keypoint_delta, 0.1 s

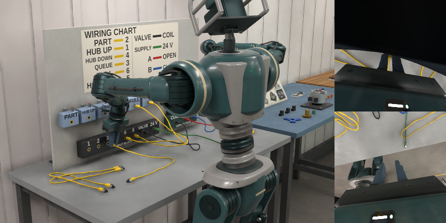R 218 446 1959, 19 96 -18, 67 0 74, 28. L -240 646 1876, -18 97 17, 67 0 74, 12. Base. Camera 723, 0 26 97, 100 1 0

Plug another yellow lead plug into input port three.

R500500500 L496500503492500492509500510 B500500500
